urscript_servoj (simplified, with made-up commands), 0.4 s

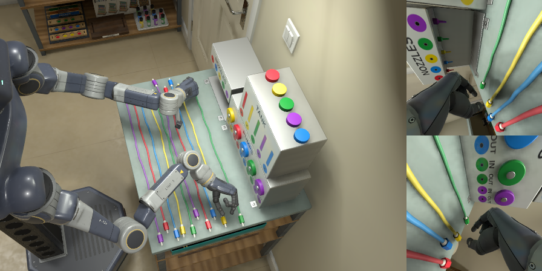R joints 21 48 -62 66 -18 -87 22, 619 -286 902, -8 -76 -64, 99 -10 0, 8, tips 15 31 124, 16 63 126, 6 44 74, -10 40 66, -21 39 60. L joints 17 45 -57 67 -22 -86 19, 622 262 904, -4 77 -64, -100 -5 1, 6, tips 15 -32 125, 16 -62 125, 6 -44 74, -10 -40 66, -21 -39 60. Torso joints 608. Base. Camera 331 -653 2194, 20 46 -87, 95 -30 6
right: servoj([0.3590, 0.8351, -1.0871, 1.1549, -0.3135, -1.5203, 0.3835])
right: rq_move(235)
right: set_thumb([0.015, 0.031, 0.124])
right: set_index([0.016, 0.063, 0.126])
right: set_middle([0.006, 0.044, 0.074])
right: set_ring([-0.010, 0.040, 0.066])
right: set_little([-0.021, 0.039, 0.060])
left: servoj([0.2905, 0.7940, -0.9959, 1.1687, -0.3768, -1.4995, 0.3234])
left: rq_move(239)
left: set_thumb([0.015, -0.032, 0.125])
left: set_index([0.016, -0.062, 0.125])
left: set_middle([0.006, -0.044, 0.074])
left: set_ring([-0.010, -0.040, 0.066])
left: set_little([-0.021, -0.039, 0.060])
set_torso([0.608])
set_base([0.000, 0.000, 0.0000])

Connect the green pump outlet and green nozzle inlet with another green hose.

right: servoj([0.2224, 0.9487, -1.0247, 0.8502, -0.2683, -1.3656, 0.4287])
right: rq_move(234)
right: set_thumb([0.016, 0.030, 0.124])
left: servoj([0.1640, 0.9112, -0.9438, 0.8765, -0.3363, -1.3569, 0.3843])
left: rq_move(236)
left: set_thumb([0.015, -0.031, 0.125])
left: set_index([0.015, -0.062, 0.126])
left: set_little([-0.022, -0.039, 0.059])
set_base([0.000, 0.000, 0.0001])
